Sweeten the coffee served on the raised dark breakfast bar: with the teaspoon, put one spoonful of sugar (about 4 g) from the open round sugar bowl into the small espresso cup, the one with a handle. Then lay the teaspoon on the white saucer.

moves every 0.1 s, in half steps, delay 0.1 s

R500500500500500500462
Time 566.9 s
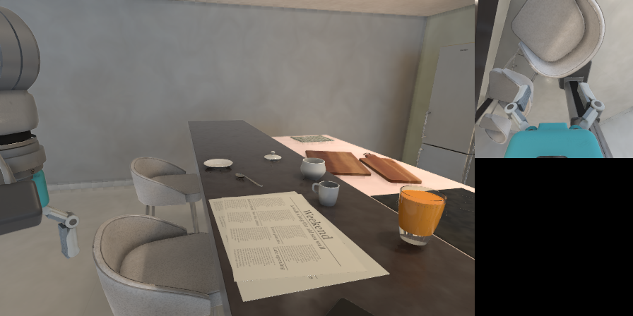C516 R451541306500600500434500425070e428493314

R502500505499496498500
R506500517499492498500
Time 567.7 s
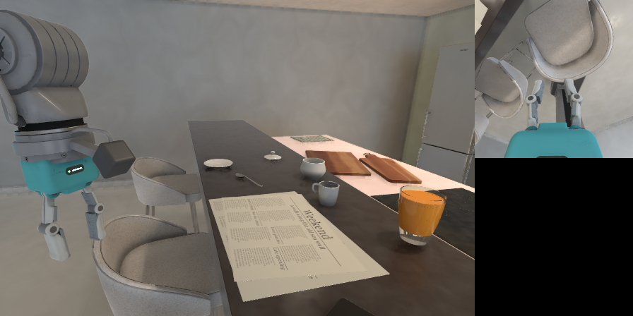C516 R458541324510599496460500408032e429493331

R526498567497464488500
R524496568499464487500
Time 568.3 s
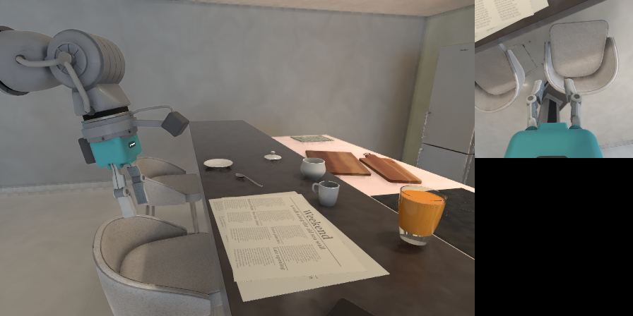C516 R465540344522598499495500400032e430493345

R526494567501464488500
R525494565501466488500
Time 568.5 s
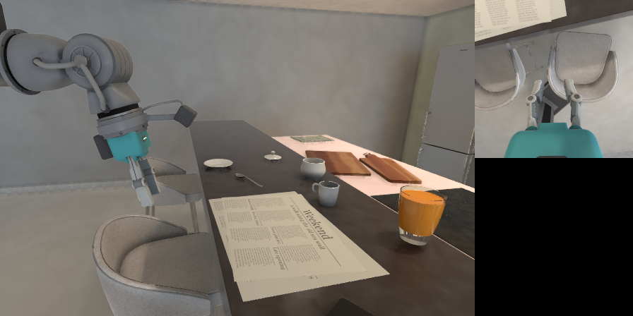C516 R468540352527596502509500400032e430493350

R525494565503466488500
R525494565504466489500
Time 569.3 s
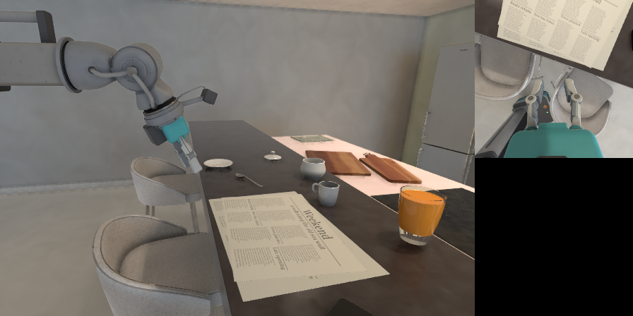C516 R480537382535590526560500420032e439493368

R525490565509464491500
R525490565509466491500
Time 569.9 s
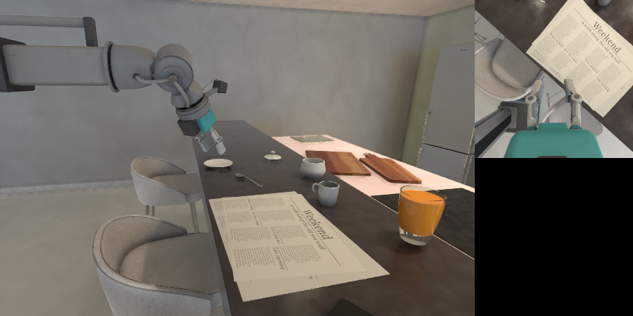C516 R489534402529584546585500447032e449493376

R528488566511466495500
R530488566512466497500
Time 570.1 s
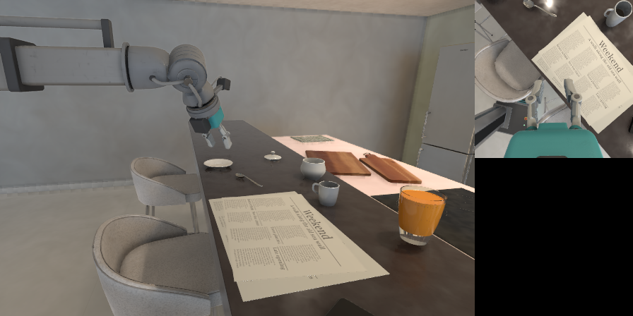C516 R492532409524581553591500459032e454493379

R530486566512466497500
R528486566512466497500
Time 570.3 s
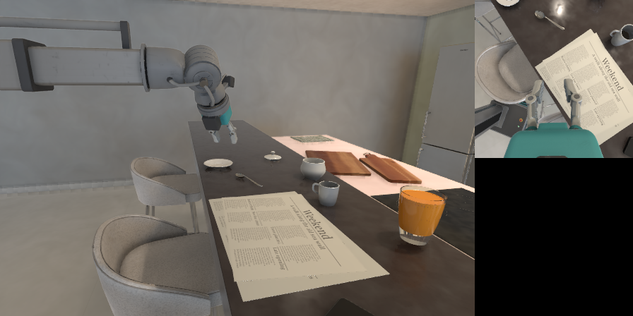C516 R495531417518579559596500471032e460493383

R527486565513464499500
R528486566513464499500
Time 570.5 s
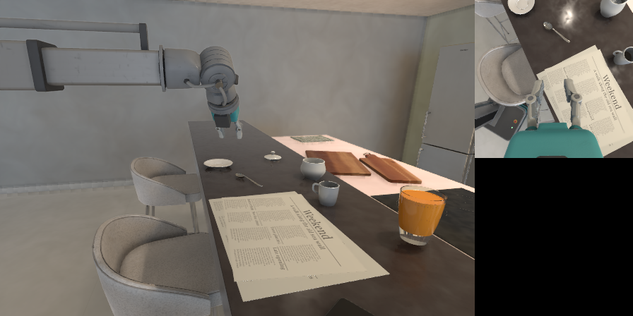C516 R499529426508575565599500487032e471493389

R530486567513466499500
R529486568512466501500
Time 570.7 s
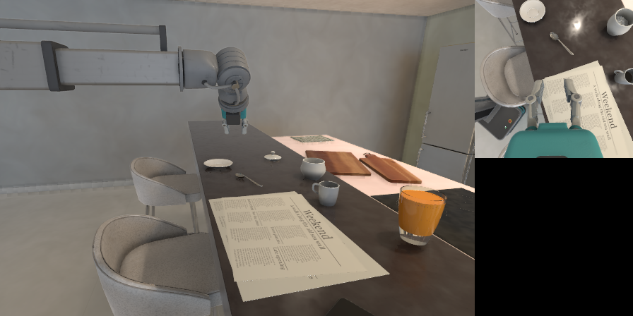C516 R501528431502573568600500497032e474493392

R528484566512466501500
R530484566512466501500
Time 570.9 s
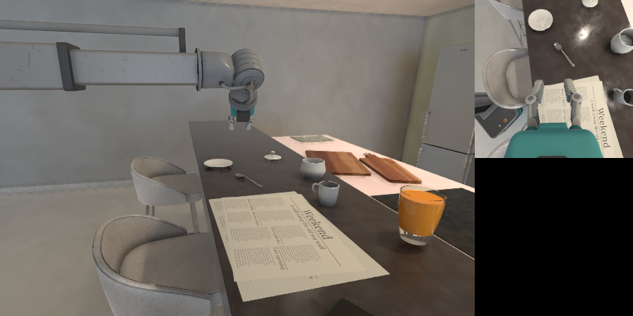C516 R504527439493570571599500510032e482493398

R529484568512464503500
R529484568512464503500
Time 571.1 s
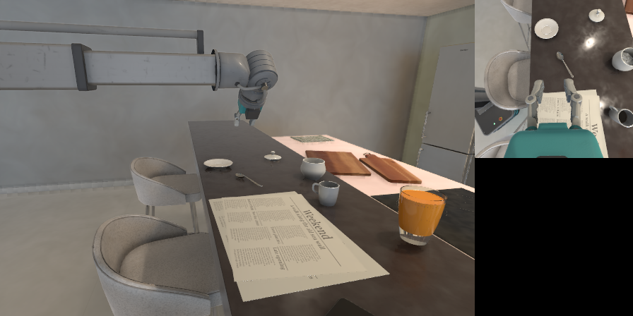C516 R507525446483567573597500523032e490493403

R530484567511466504500
R529484568511466506500
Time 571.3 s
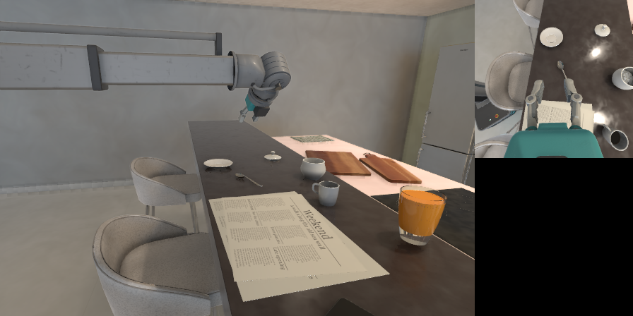C516 R511524453472563572593500536032e499493410

R529484568511466506500
R527484565510468507500
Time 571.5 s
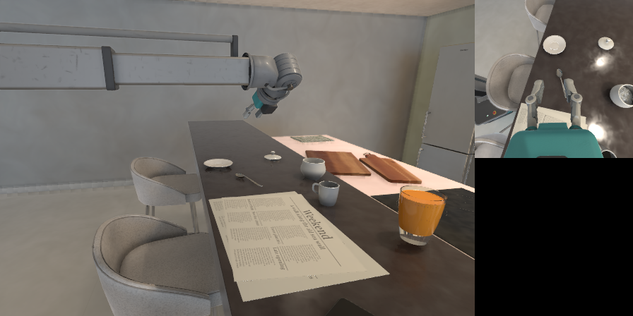C516 R515521463459559570586500551032e511493422

R521486552507474506500
R514490535506482504500
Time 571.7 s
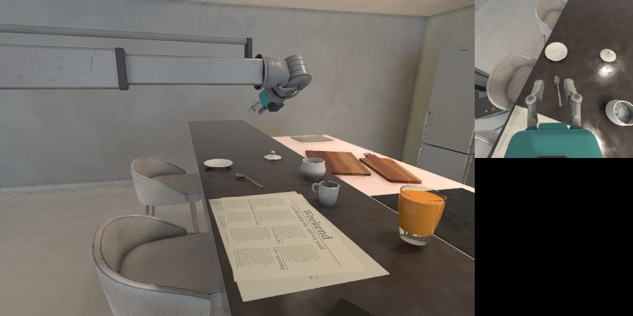C516 R517520469451556567580500559032e518493429

R508494518503490501500
hold
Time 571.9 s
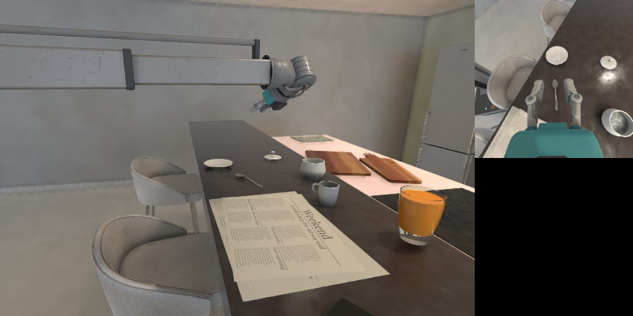C516 R518519471447555565578500563032e521493432

hold
hold
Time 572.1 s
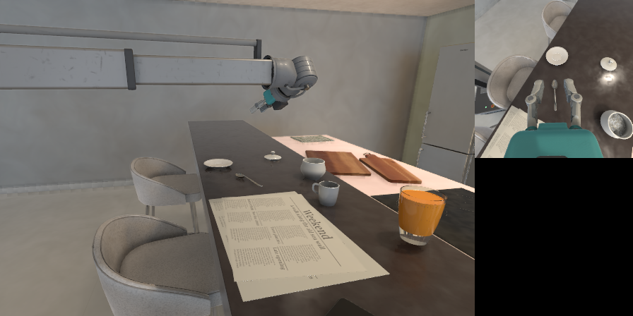C516 R518519471447555565578500563032e521493432

R500502500
R500510500e500512500
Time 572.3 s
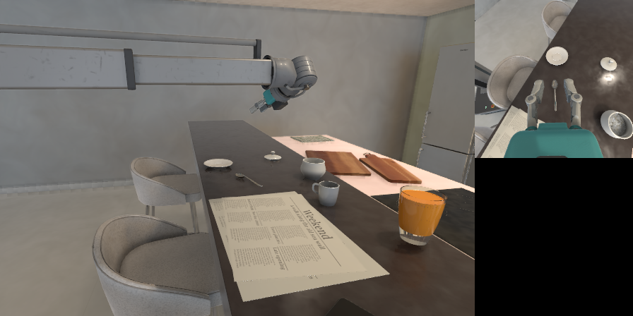C516 R518519471447555565578500563032e521493432

R500522500e500524500
R500534500e500536500
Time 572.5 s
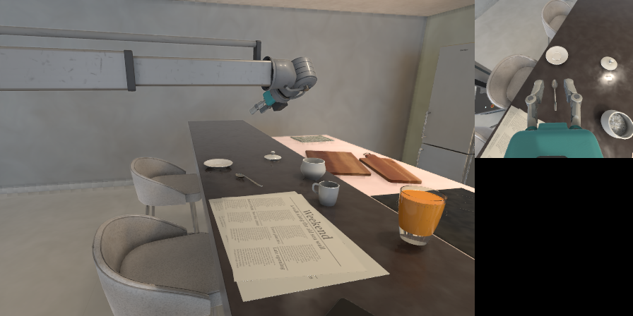C516 R518521471447555565578500563032e521493432

R500542500e500540500
R500550500e499544503
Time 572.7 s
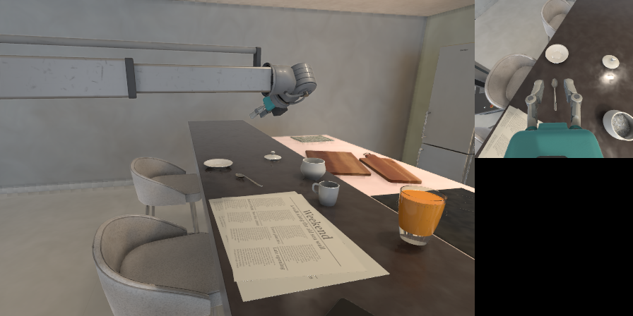C516 R518525471447555565578500563032e521497432

R500556500e497544503
R500554500e499544503
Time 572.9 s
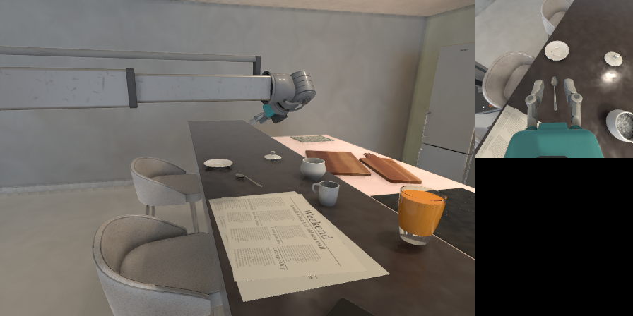C516 R518530471448556565578500563032e521502432

R498552501503500503500e499544503
R500550500e500544500
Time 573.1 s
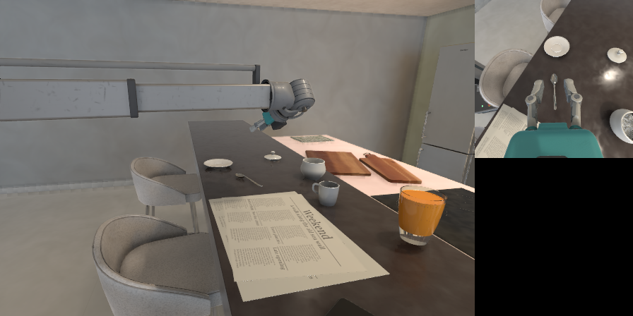C516 R518536471448556564578500563032e520507433

R500548500e500544500
R500552500e500544500
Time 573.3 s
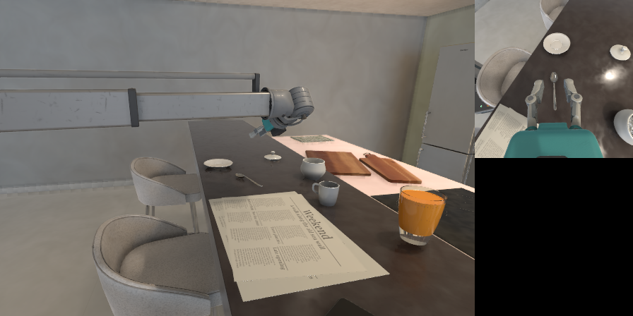C516 R518541471448556564578500563032e520512433

R500552500e498544501
R500550500e500544500
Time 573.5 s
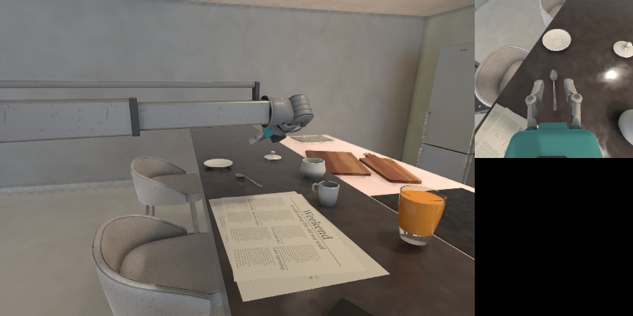C516 R518546471448556564578500563032e520517433

R500552500e500544500
R500550500e500544500
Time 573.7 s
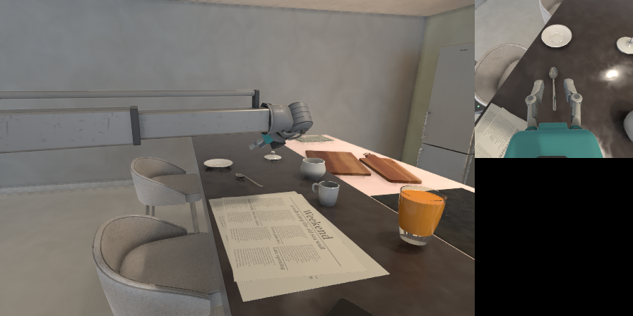C516 R518551471448556564578500563032e520522433

R500550500e500544500
R499552498e500544500
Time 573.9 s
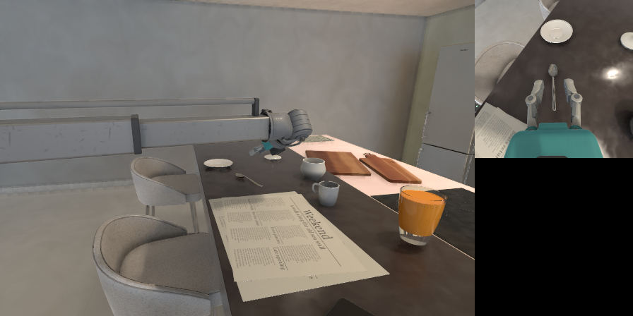C516 R518556471448556564578500563032e520527433

R499550498e500544500
R500550500e500544500
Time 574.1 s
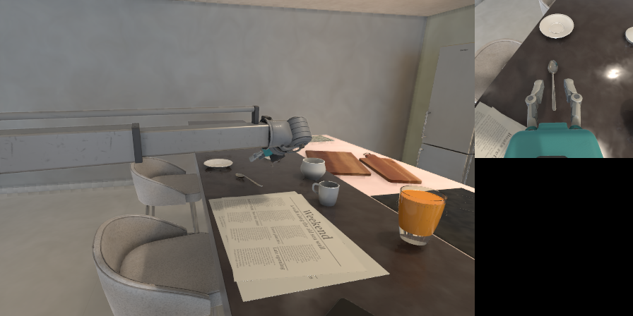C516 R518561471448556564578500563032e520532433

R500548500e501544502
R500540500e502544499
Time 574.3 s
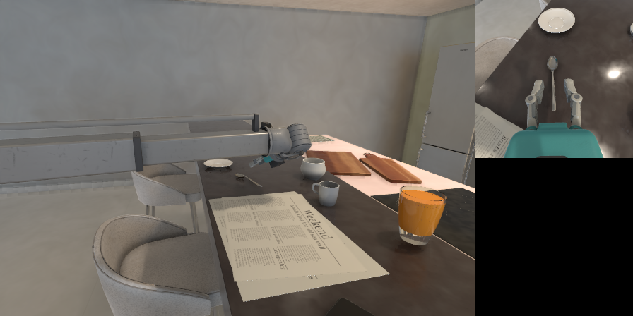C516 R518565471448556564578500563032e520537433

R500530500e502536499
R500516500e500518500
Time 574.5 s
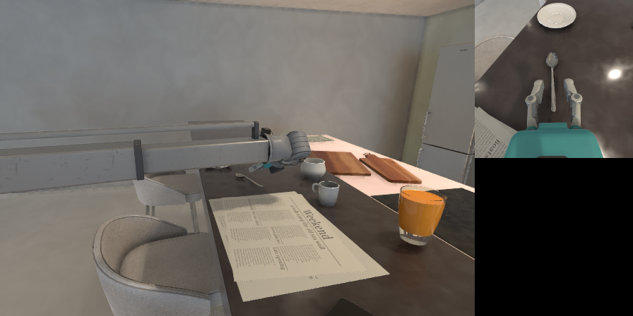C516 R518570471447555565578500563032e521542432

hold
hold
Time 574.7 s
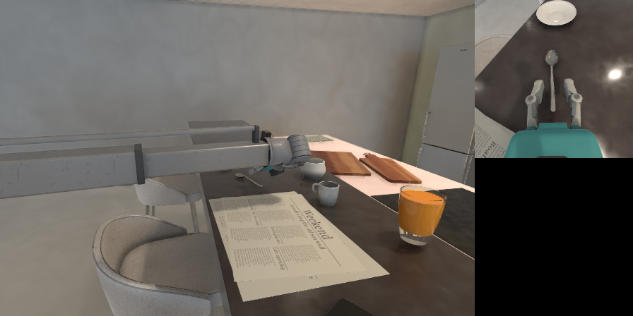C516 R518571471447554565578500563032e521544432

hold
hold
R499508498497500497500
